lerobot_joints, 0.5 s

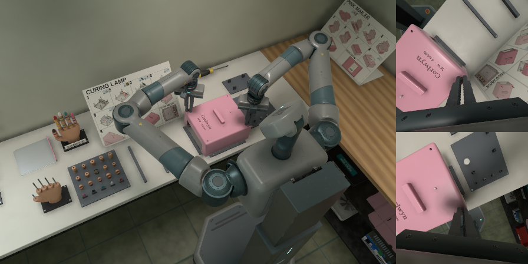R joints 105 35 -97 141 -81 82 138, 380 -130 126, 0 0 -100, -56 -83 0, 7. L joints 95 27 -89 105 -86 92 -139, 574 84 125, 1 0 -100, 60 80 0, 8. Torso joints 622. Base. Camera -354 589 1464, 49 -30 -82, -47 -88 4
{"right_j1.pos": 105.1, "right_j2.pos": 35.4, "right_j3.pos": -96.8, "right_j4.pos": 141.0, "right_j5.pos": -80.6, "right_j6.pos": 81.8, "right_j7.pos": 138.3, "right_grip.pos": 6, "left_j1.pos": 94.6, "left_j2.pos": 27.4, "left_j3.pos": -88.6, "left_j4.pos": 105.0, "left_j5.pos": -85.7, "left_j6.pos": 91.9, "left_j7.pos": -139.3, "left_grip.pos": 6, "t1.pos": 621.6, "forward.pos": 0.0, "left.pos": 0.0, "turn_left.pos": 0.0}

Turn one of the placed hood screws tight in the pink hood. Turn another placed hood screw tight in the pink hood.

{"right_j1.pos": 105.6, "right_j2.pos": 35.5, "right_j3.pos": -98.0, "right_j4.pos": 140.9, "right_j5.pos": -81.2, "right_j6.pos": 80.8, "right_j7.pos": 160.8, "right_grip.pos": 17, "left_j1.pos": 93.7, "left_j2.pos": 27.4, "left_j3.pos": -87.9, "left_j4.pos": 105.3, "left_j5.pos": -86.0, "left_j6.pos": 92.4, "left_j7.pos": -162.2, "left_grip.pos": 18, "t1.pos": 624.5, "forward.pos": 0.0, "left.pos": 0.0, "turn_left.pos": 0.0}
